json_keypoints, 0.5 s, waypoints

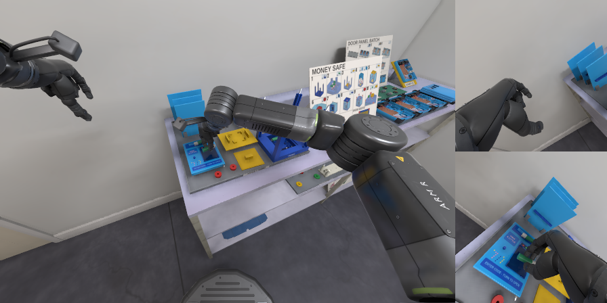R 553 69 78, -6 -3 -100, 89 45 -7, 9, tips 15 33 125, 24 56 126, 6 58 125, -10 40 58, -21 40 53. L 500 348 273, 25 8 -97, -91 -33 -26, 39, tips 15 -10 125, 15 -84 126, 6 -44 74, -10 -40 66, -22 -39 60. Base. Head 0 38. Camera 157 2 471, 68 0 -73, 0 -100 0
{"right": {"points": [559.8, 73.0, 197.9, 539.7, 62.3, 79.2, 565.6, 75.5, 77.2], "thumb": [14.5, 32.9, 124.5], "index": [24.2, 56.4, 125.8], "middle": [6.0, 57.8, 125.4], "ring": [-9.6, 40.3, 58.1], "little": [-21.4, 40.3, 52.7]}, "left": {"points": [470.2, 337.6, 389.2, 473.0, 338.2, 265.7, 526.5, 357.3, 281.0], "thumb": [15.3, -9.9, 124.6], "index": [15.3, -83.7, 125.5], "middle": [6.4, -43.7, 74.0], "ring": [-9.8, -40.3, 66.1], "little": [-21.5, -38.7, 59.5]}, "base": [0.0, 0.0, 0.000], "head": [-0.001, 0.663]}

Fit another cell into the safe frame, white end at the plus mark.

{"right": {"points": [560.7, 71.8, 204.7, 544.5, 63.9, 85.7, 562.2, 73.1, 84.3], "thumb": [16.0, 43.8, 121.7], "index": [22.9, 51.4, 124.3], "middle": [5.6, 53.5, 123.5], "ring": [-10.5, 42.2, 56.2], "little": [-21.7, 42.3, 50.7]}, "left": {"points": [470.6, 338.0, 389.2, 473.1, 338.5, 265.6, 527.0, 357.8, 281.0], "thumb": [15.3, -10.0, 124.6], "middle": [6.4, -43.7, 74.1], "ring": [-9.8, -40.3, 65.5], "little": [-21.4, -38.7, 59.5]}, "base": [0.7, -0.7, 0.001]}
